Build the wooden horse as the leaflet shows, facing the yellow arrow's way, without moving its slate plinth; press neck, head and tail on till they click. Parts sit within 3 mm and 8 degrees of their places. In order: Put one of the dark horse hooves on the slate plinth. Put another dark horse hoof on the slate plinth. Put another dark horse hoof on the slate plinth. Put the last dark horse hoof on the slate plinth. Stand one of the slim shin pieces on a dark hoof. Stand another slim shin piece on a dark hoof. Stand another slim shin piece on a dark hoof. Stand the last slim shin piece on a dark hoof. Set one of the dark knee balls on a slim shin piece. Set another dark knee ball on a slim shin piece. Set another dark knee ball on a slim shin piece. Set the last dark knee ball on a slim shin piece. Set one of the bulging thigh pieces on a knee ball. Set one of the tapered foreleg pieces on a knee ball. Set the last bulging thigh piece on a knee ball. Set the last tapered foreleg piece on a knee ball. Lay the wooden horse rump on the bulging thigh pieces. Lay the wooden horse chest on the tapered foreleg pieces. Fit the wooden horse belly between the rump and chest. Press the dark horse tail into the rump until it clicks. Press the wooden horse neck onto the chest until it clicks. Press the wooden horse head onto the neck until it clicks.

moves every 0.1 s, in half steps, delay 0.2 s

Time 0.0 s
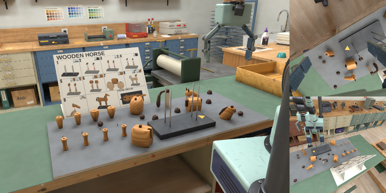C521 R565544455500600500401499485138e576442374

hold
B505499505
B516496519
B532493536
B545491550
B553490559
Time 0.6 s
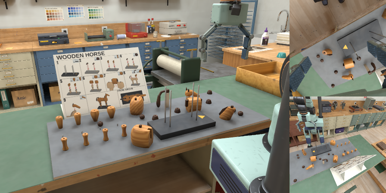C521 R562544459499600500402499481138e576442377

B553490560
B548491554
B537493542
B523495526
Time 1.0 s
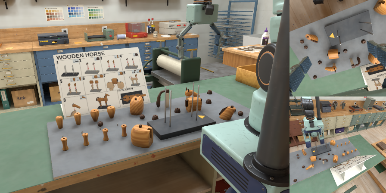C521 R543544478500600499406499465138e571442398

hold
hold
hold
hold
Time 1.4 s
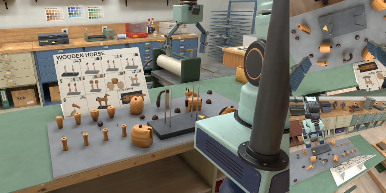C521 R535544483500600499409500459138e568442409

hold
hold
R498490506500490500460
R497486516500480500460
